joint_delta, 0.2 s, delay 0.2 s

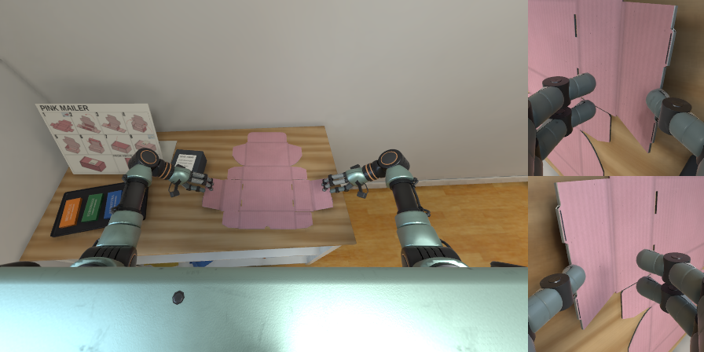R joints 12 23 74 64 -91 -97, 473 -256 70, 0 66 -75, 0 75 66, 39, tips 0 -33 147, 12 23 146, -12 23 146. L joints 12 20 76 60 -92 -95, 476 228 70, 0 -65 -76, 1 76 -65, 38, tips 0 32 147, 12 -23 147, -12 -23 147. Torso joints 825. Base. Head 0 60. Camera 120 0 770, 50 0 -86, 0 -100 0

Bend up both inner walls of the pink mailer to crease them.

R491474565485480556487t500514497i500500500m500500500 L494470558481478550487t500487497i500500500m500500500 B500500500
